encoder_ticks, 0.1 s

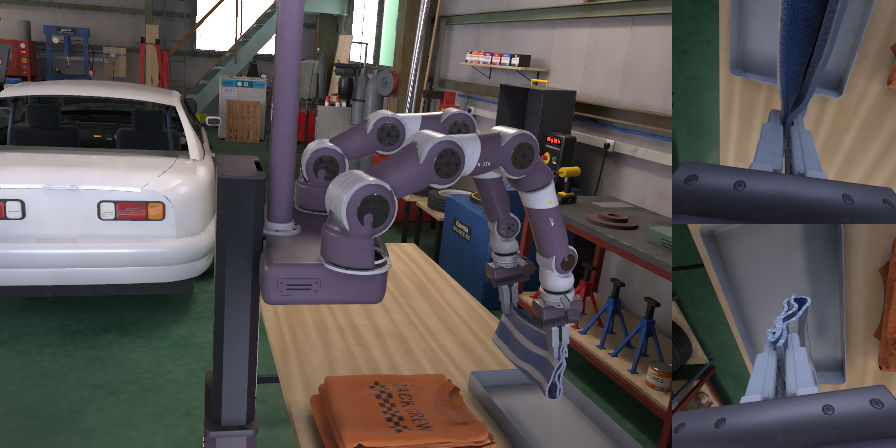R joints -11 59 13 78 0 16 -80, 560 -94 1052, 21 4 -98, -98 -1 -21, 11. L joints -6 58 13 81 0 15 97, 557 136 1052, 21 -2 -98, -98 -2 -21, 10. Torso joints 973. Base. Camera -198 -1226 1654, 20 94 -27, 98 -19 7
1926,2723,2200,2941,2043,2236,1140,11,1978,2713,2196,2975,2050,2219,3155,10,973,0,0,2048

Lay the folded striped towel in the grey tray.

1931,2732,2197,2930,2050,2240,1131,6,1975,2723,2191,2964,2044,2225,3163,4,973,0,1,2048
